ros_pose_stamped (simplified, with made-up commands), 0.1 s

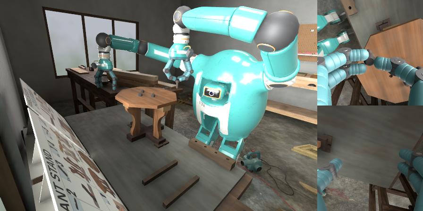R 517 -430 1018, 0 1 -100, 38 -93 -1, 87, tips 0 -53 145, 12 52 146, -12 52 147. L 378 -41 1109, 0 0 -100, 92 -39 -1, 8, tips 0 14 129, 12 -10 130, -12 -12 130. Base. Camera 872 388 1248, -63 -69 -36, -75 66 5
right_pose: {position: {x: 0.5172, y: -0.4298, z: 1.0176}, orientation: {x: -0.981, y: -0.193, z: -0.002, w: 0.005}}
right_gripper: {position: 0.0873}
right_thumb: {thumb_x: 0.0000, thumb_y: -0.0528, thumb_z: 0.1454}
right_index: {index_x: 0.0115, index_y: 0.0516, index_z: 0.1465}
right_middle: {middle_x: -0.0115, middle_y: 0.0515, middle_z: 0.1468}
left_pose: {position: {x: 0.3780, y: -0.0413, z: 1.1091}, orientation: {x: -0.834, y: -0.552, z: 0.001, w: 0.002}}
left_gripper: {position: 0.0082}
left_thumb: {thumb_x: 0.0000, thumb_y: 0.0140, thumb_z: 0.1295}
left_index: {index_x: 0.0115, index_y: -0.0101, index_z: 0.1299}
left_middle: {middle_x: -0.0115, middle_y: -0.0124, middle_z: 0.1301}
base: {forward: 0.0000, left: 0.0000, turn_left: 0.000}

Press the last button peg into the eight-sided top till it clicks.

right_pose: {position: {x: 0.5170, y: -0.4299, z: 1.0174}, orientation: {x: -0.981, y: -0.193, z: -0.002, w: 0.006}}
right_gripper: {position: 0.0875}
right_thumb: {thumb_x: 0.0000, thumb_y: -0.0527, thumb_z: 0.1455}
right_index: {index_x: 0.0115, index_y: 0.0520, index_z: 0.1469}
right_middle: {middle_x: -0.0115, middle_y: 0.0515, middle_z: 0.1467}
left_pose: {position: {x: 0.3880, y: -0.1014, z: 1.1058}, orientation: {x: -0.834, y: -0.552, z: 0.000, w: -0.002}}
left_gripper: {position: 0.0000}
left_thumb: {thumb_x: 0.0000, thumb_y: 0.0092, thumb_z: 0.1265}
left_index: {index_x: 0.0115, index_y: -0.0082, index_z: 0.1291}
left_middle: {middle_x: -0.0115, middle_y: -0.0065, middle_z: 0.1271}
